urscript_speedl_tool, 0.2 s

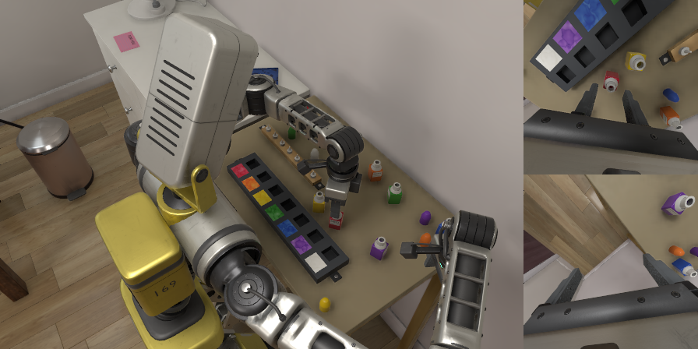R 300 830 389, 0 100 0, -6 0 100, 110. L 131 874 636, 0 100 0, 33 0 94, 45. Base. Camera 962, -5 76 65, 100 6 0

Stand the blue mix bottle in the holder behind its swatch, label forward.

speedl(in_tool([0.000, 0.000, 0.000, 0.00, 0.00, 0.00]), a=5) # right
rq_move(0) # right
speedl(in_tool([0.000, -0.001, 0.013, 0.00, 0.00, 0.00]), a=5) # left
rq_move(151) # left
set_base([0.000, 0.000, 0.00])
